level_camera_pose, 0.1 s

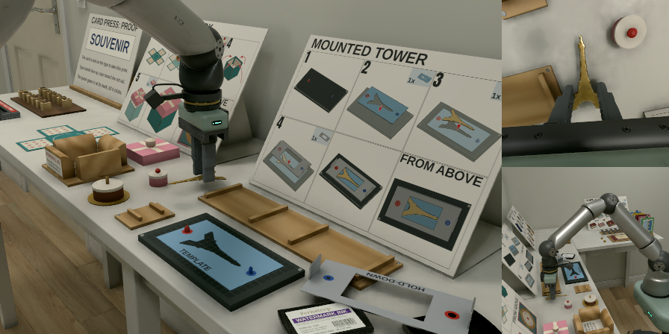R -83 348 898, 0 100 0, -50 0 86, 31. Base. Camera 379, 0 35 94, 100 -1 0
R479587475500600500450500586031 B500500500

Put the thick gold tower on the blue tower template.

R480582473500600500459500591030
